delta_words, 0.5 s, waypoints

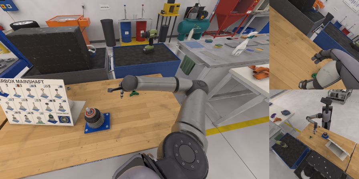R -87 443 373, -22 97 -3, -16 0 99, 58, tips 12 4 105, 20 74 105, 5 75 105, -8 34 56. Base. Head -35 48. Camera 586, 0 74 67, 100 0 0

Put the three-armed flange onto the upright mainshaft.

R right 100 down 60 away 97 cw 9 tipright 1 open 1t500500500i500501500m500500500r500500500 B500500500 E501500
